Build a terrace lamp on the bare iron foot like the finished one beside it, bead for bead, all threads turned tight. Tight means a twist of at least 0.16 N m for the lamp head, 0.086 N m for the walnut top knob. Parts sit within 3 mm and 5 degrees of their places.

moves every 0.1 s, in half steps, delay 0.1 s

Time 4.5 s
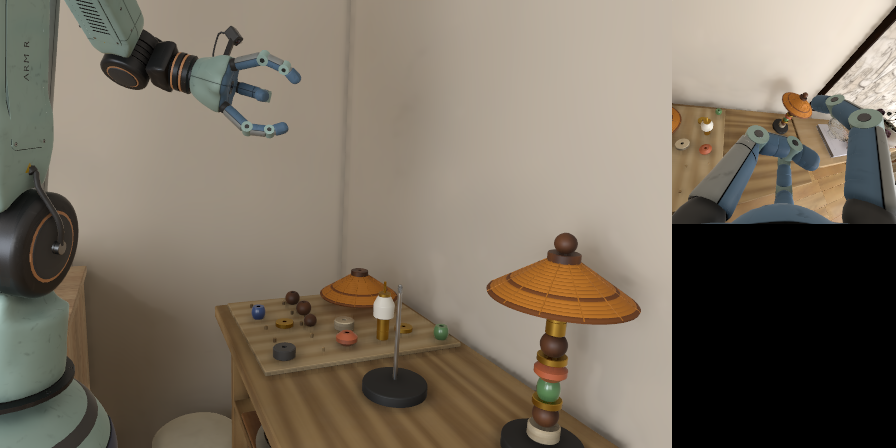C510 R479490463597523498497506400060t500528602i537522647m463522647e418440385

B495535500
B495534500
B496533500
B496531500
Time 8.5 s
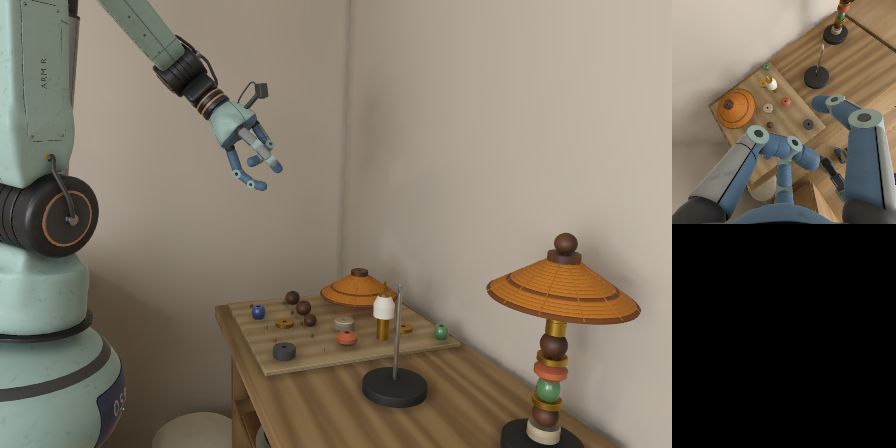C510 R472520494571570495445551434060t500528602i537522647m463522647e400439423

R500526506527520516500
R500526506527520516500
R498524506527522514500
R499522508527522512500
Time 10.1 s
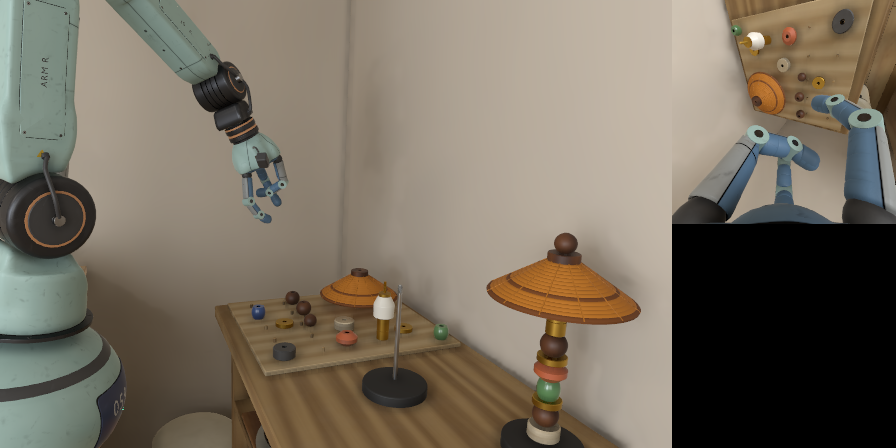C510 R475538506543587524412535532060t500528602i537522647m463522647e402439432

R511516517523526512500
R513516517523526512500
R515516517523526510500
R517518515523526510500
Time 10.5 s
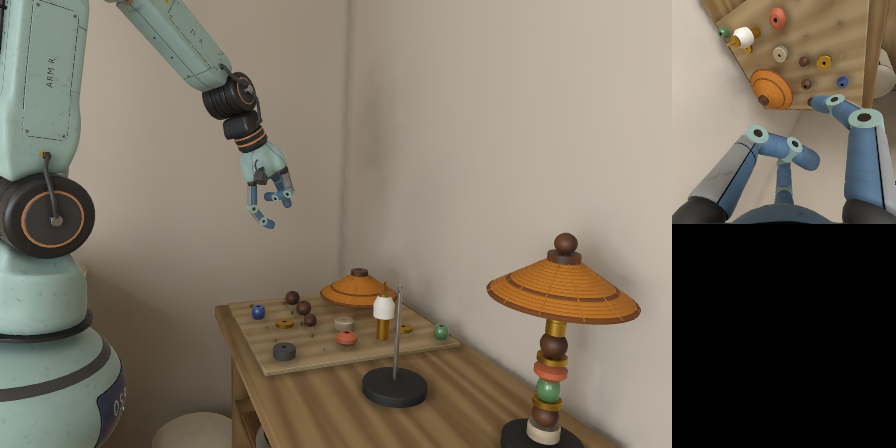C510 R478542510541586531418519554060t500528602i537522647m463522647e406439436

R517518515523526510500
R519518515523528510500
R521518513521528511500
R523520510521528511500
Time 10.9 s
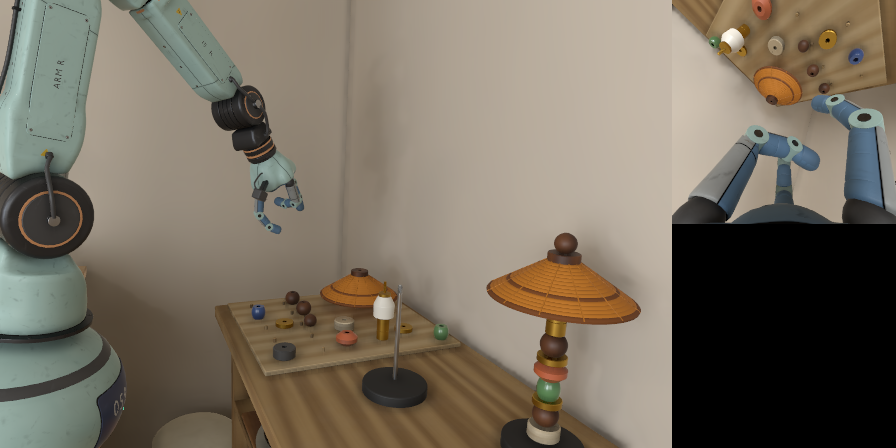C510 R482546514540584537430502572060t500528602i537522647m463522647e410440440

R523520508521528509500
R523522508521528509500
R523522508521528511500
R523524508521528511500
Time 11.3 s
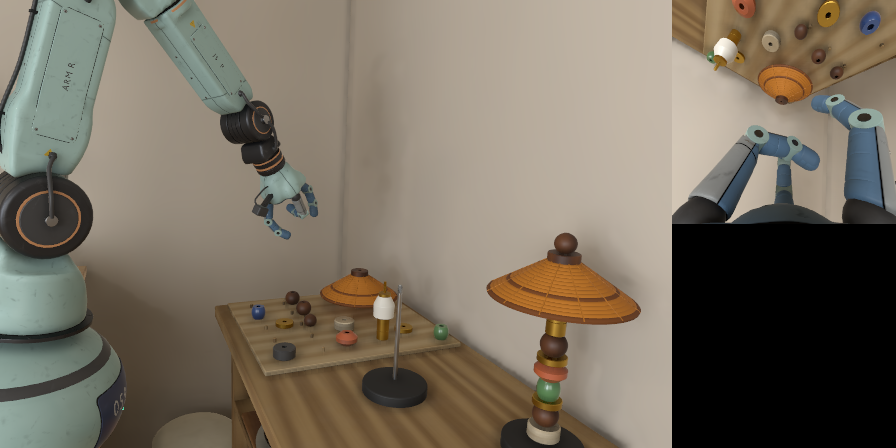C510 R486550516542581541445487583060t500528602i537522647m463522647e414441444

R523526508521528511500
R521528507521528513500
R519530507521528513500
R517532507519528513500
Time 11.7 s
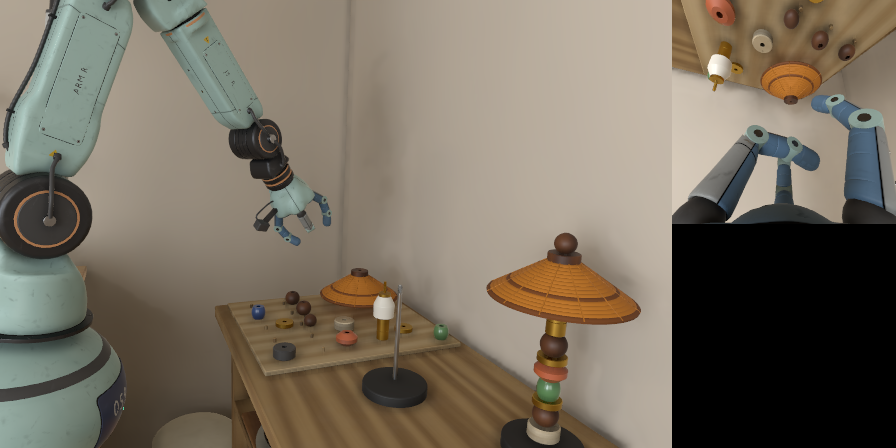C510 R492557518544578544469467589060t500528602i537522647m463522647e421444449

R517534507519528515500
R515534507521526515500
R515536507521526515500
R512538505521526515500
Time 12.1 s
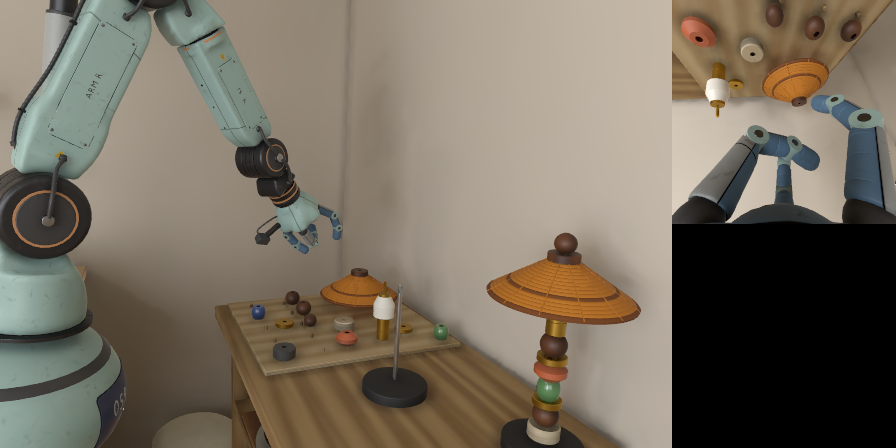C510 R495564520545576547489453588060t500528602i537522647m463522647e426447453

R512538503521528515500
R512538503519528515500
R514540501517528513500
R514542499517530513500
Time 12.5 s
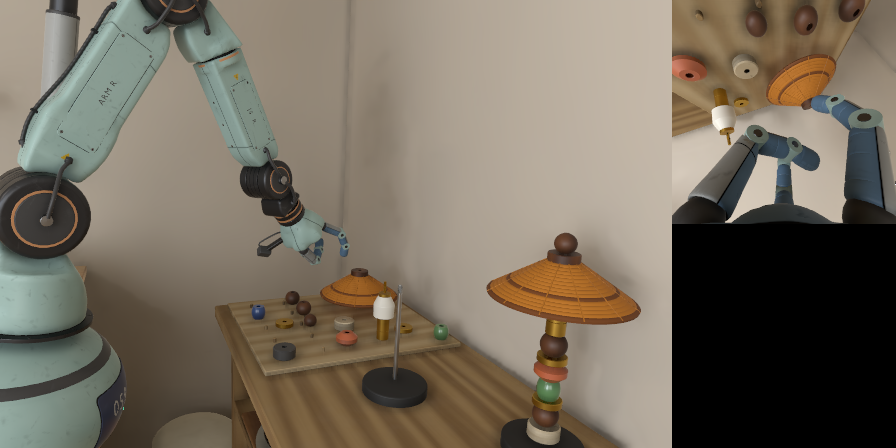C510 R498573520547574548516439578060t500528602i537522647m463522647e435453460

R514544495519530513500
R514546493519530511500
R513546491517530511500
R511544489515528509500
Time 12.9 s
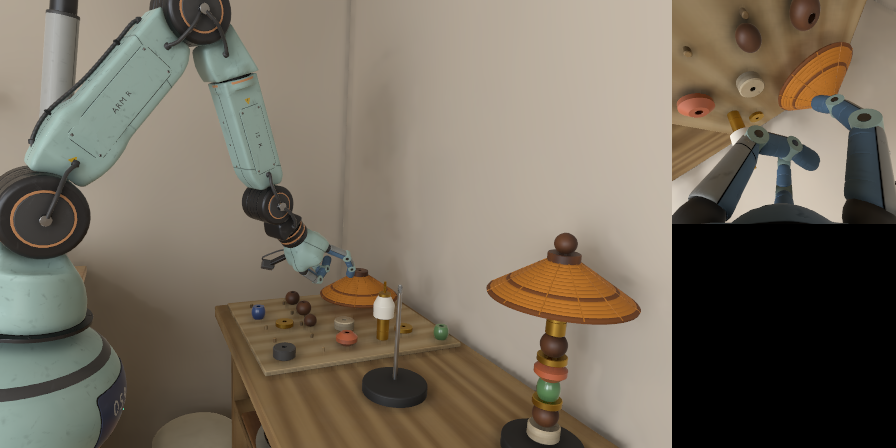C510 R501582519550572548535433565060t500528602i537522647m463522647e441457464

R508526493508518505500
R502510498
hold
hold
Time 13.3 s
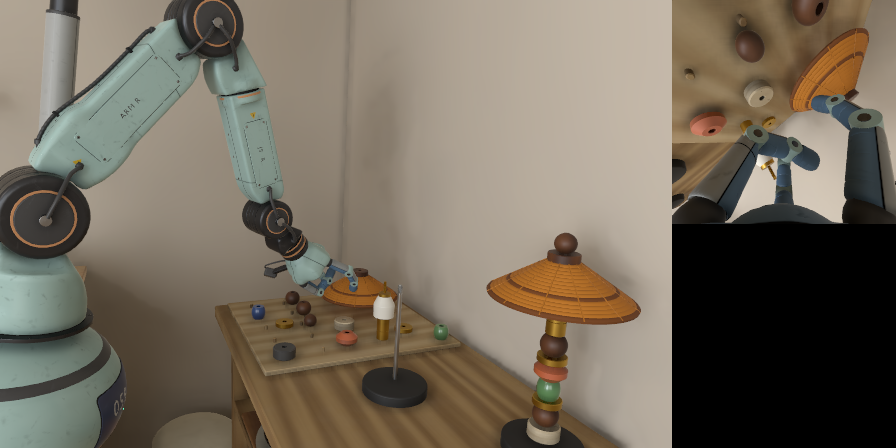C510 R502587518553572546545431557060t500528602i537522647m463522647e445462467

R504518494506514504500
R507538487511526507500
R507538487511522507500
R505526490508516503500
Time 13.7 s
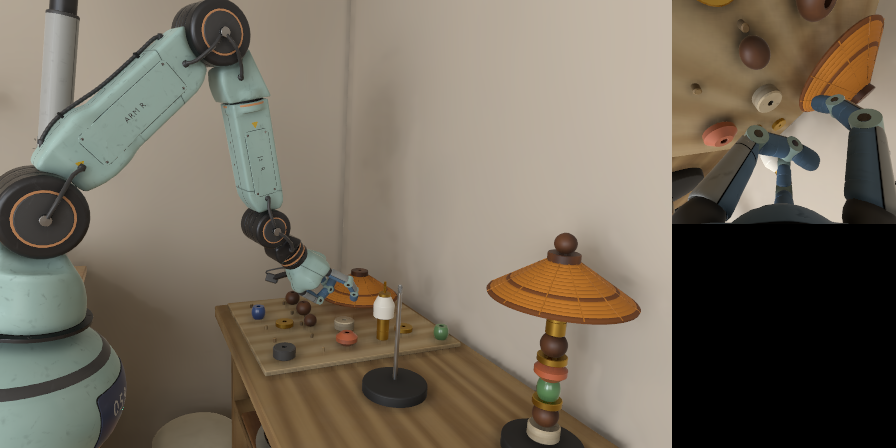C510 R503592517555571543553430547060t500528602i537522647m463522647e448465469

R502514494504510502500
hold
R500500500
hold
hold
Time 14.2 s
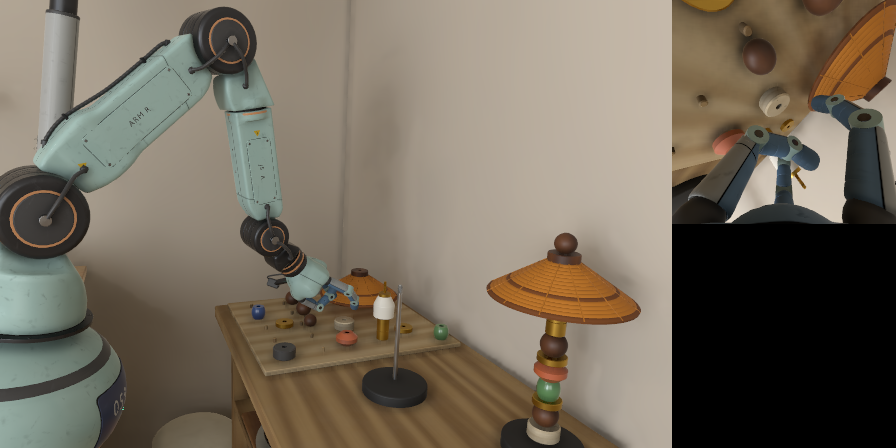C510 R504594516557571542557429542060t500528602i537522647m463522647e450467470

hold
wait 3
R502516500
R504532500
R504540502
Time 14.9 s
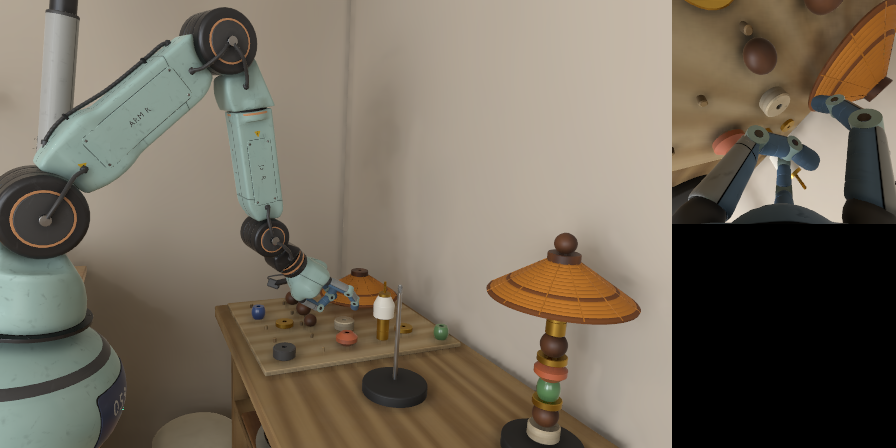C510 R504597515557571542557429542060t500528602i537522647m463522647e452470472

R504540502
R502534500
R500524498
R500512500
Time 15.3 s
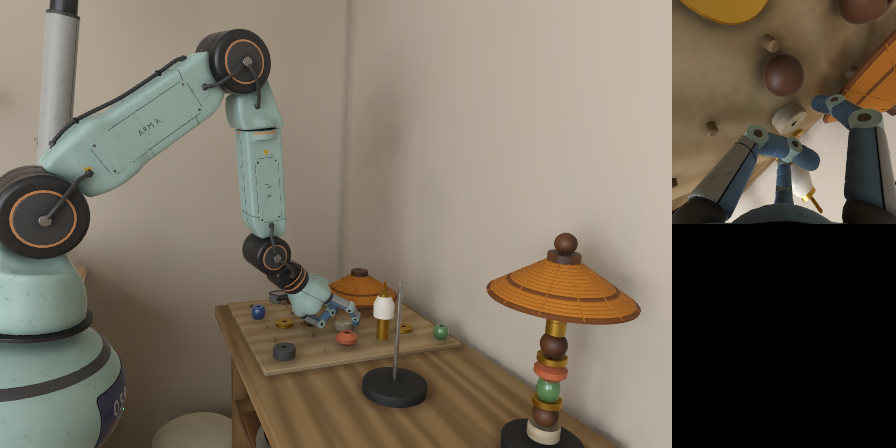C510 R505604516557571542557429542060t500528602i537522647m463522647e456475474

hold
hold
hold
Ri495497501m505497501
Ri496498502m504498502
